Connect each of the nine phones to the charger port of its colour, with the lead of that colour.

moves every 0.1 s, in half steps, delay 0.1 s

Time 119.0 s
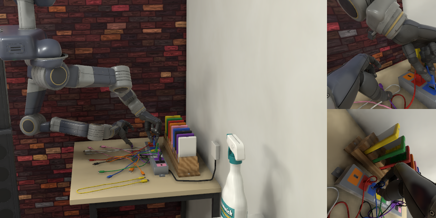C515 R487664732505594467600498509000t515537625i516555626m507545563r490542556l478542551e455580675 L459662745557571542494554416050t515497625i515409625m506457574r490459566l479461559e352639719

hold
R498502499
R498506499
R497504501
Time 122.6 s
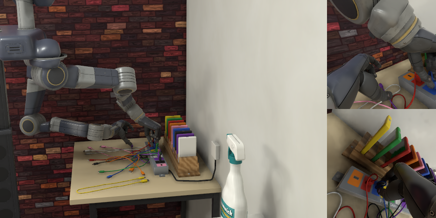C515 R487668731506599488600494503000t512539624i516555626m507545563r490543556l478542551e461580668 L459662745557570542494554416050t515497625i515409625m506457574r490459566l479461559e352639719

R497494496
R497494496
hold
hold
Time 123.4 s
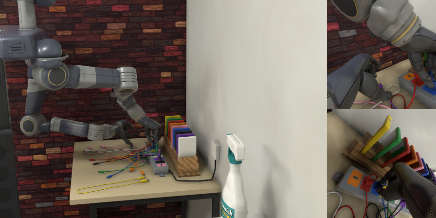C515 R487668731505599487600495503000t513538624i517555626m507544564r490543557l478542552e461580667 L459662745557571542494554416050t515497625i515409625m506457574r490459566l479461559e352639719

R498476499t502491500i499510499m500499506l500499503
R498462499t501492501i499510500m500499504r500500502
R498448499t500497501i499504501r500500502l500500502
R499434497i500500501r500500502e512458493
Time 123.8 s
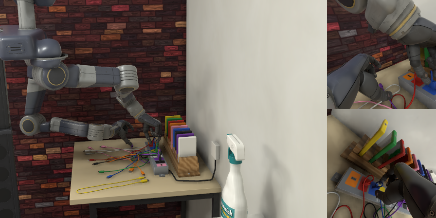C515 R487663731505599487600495503010t515529624i516564625m506543573r490541563l478540556e462577666 L459662745557571542494554416050t515497625i515409625m506457574r490459566l479461559e352639719

R499428497t500501500r500500502l500500502e511450490
R499434497i500498500l500500502
R498460499
R498486499
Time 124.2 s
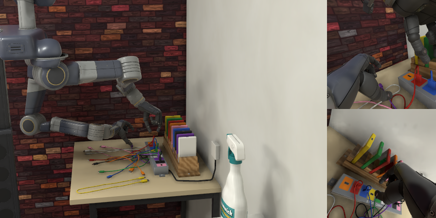C515 R487649730505599487600495503010t515529624i516565626m506544574r490541566l478540558e465568664 L459662745557571542494554416050t515497625i515409625m506457574r490459566l479461559e352639719

Rl501499501
hold
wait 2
Rt500499500i500502500
Rt500490502i499512502
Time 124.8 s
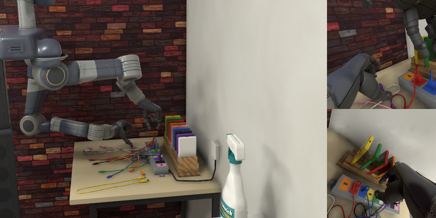C515 R487647731505599487600495503010t515529624i515564626m506544574r490541566l479539560e465567664 L459662745557571542494554416050t515497625i515409625m506457574r490459566l479461559e352639719

Rt500476502i499527501
Rt500465499i500535498
Rt500468497i501529496
hold
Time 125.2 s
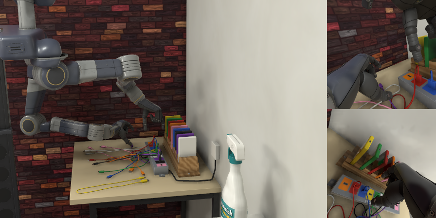C515 R487647731505599487600495503052t515502626i515595626m506544574r490541566l479539560e465567664 L459663745557571542494554416050t515497625i515409625m506457574r490459566l479461559e352639719

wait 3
Lt500501500i500499500
Lt500504500i500496500
Lt500509500i500491500
Lt500512499i500488499
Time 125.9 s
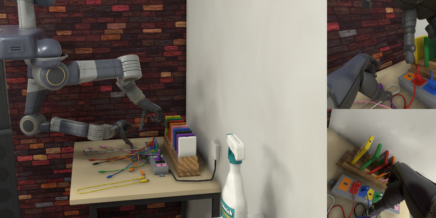C515 R487647731505599487600495503072t515488623i516605624m506544574r490541566l479539560e465567664 L459663745557571542494554416052t515499625i515407625m506457574r490459566l479461559e352639719

Lt500511498i500491498
hold
hold
Lt500501500
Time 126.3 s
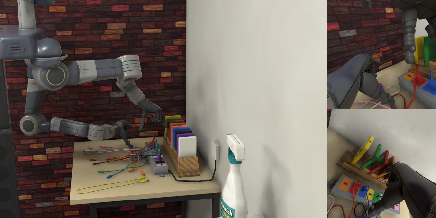C515 R487647731505599487600495503072t515488623i516605624m506544574r490541566l479539560e465567664 L459663745557571542494554416070t515511623i515397625m506457574r490459566l479461559e352639719

hold
R497496496t500511502i499488502 L501498498501502503500t500488502i500507501
R498488490501500503500t500516501i499482498 L504492497499506506500t500483502i500512501
R500482478504502506500t500515499i500484496 L505486498500514513500
R499478460511506514500t500510494i500488488 L509484495501528525500t500490500
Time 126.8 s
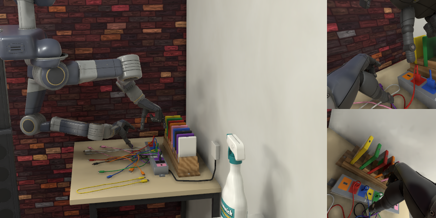C515 R487646730504599487600496503057t515497625i515594625m506544574r490541566l479539560e466567663 L460662745556572541491554416057t515503625i515405627m506457574r490459566l479461559e352639719

R497478445515508520500t500510488i501489485 L512482493501538534500t500490500i500506499
R495482440516508523500t500511484i501489488e531486417 L513482491505538536500t500490499i500509499e492500489
R494488439516508521500t501510488i502490494e525488415 L516482490508538535500t500490500i500510500e508504502
R492490438517508519500t501512493i501491499e520496412 L516482490510538534500t500490500i500512500e510504503
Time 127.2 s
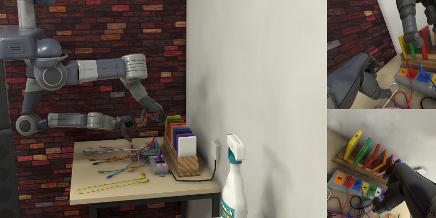C515 R486642720491600496600509498033t516512614i516577609m506544574r490541566l479539560e472564648 L462659743547583529460550423039t515489625i515415626m506457574r490459566l479461559e349638715

R491494440516508519500t501510498i500495500e515502409 L515480487512540535500t500491500i500512500e524506525
R489496439515506516500t500504499i500495500e509504411 L516482485515542534500t500491500i500512500e517508524
R485500439516504512500e502506412 L517482479518544533500t500491500e536508541
R482504440518504509500t500499500e498508412 L517482479518544531500t500497500i500505500e524508534
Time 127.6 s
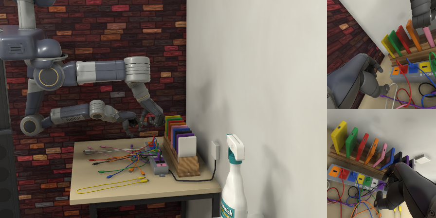C515 R484641707478597509597522495017t517524607i517569608m506544574r490541566l479539560e475563628 L466656740533591525428541444021t515478625i515429626m506457574r490459566l479461559e353639718

R481506442515506505500t501502500 L517480473518548527500t500496500i500504500e537504542
R478510443513506502500t501503500 L517480473519556525500t500498499i500504499r500500499
R477514447510504498500t500500499i500499499 L519476460515560516500t500498500i500502500
R475518450507504495500t500502499i501496499m500500499r500500499l500501499 L512480466507554508500t500496499i500504499
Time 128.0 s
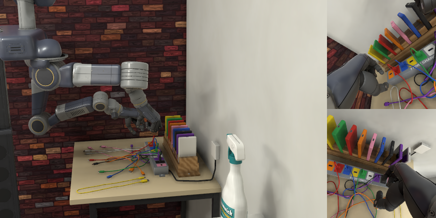C515 R480642695475594522596527494015t517525607i517567608m506544574r490541566l479539560e474565610 L469652735524593528407530478012t515473625i515435626m506457574r490459566l479461559e360640726

R471520453504504491500t500502500i500500499m500500501r500499500l500501500 L507484466500554500500t500499500i499500500
R469524459499506488500i500501500m500500501e493510481 L505486467495554496500t500496499i500504499
R466530464493508486500m500500501e501514503 L502488468492552494500t500501500i500499500
R465536470490508484500l500499500e505526522 L499490469489552490500t500501500
